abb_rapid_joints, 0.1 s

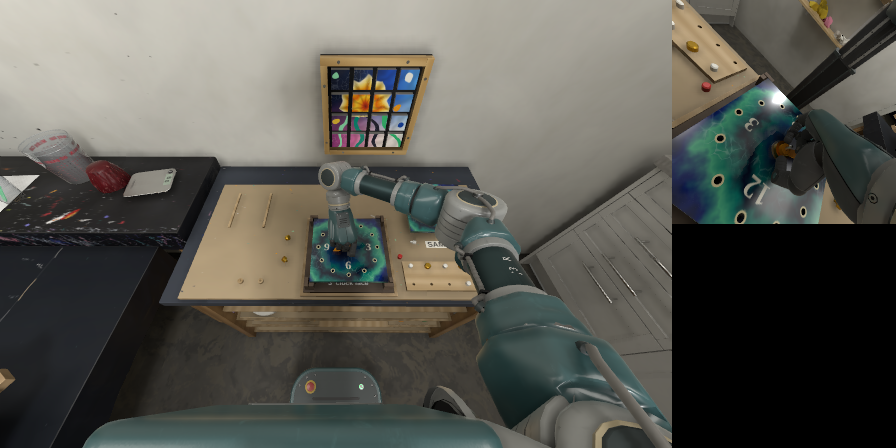R joints 69 16 -89 69 98 -105 -136, 473 -35 859, 0 1 -100, -98 -19 0, 11, tips 18 28 106, 18 65 108, 6 45 62, -10 43 56, -22 42 51. Torso joints 742. Base. Head 0 54. Camera 127 -2 1454, 59 0 -81, 0 -100 0
MoveAbsJ [69.3,16.5,-88.9,68.9,98.3,-105.3,-136.3], vmax, fine, tool0;
g_MoveTo 11.4;
Set_thumb [17.7,28.3,106.5];
Set_index [17.6,64.7,108.1];
Set_middle [6.4,44.7,62.5];
Set_ring [-10.1,42.5,56.2];
Set_little [-21.9,41.6,51.2];
Set_torso [741.8];
Set_base [0.0,0.0,0.0];
Set_head [-0.1,53.9];

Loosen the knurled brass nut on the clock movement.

MoveAbsJ [72.9,14.3,-96.2,69.7,98.3,-105.4,-146.0], vmax, fine, tool0;
g_MoveTo 0.0;
Set_thumb [17.4,37.2,102.4];
Set_index [19.5,53.9,103.6];
Set_middle [6.4,44.8,62.4];
Set_ring [-10.6,42.0,56.7];
Set_little [-21.5,41.6,51.2];
Set_base [0.0,0.1,0.0];
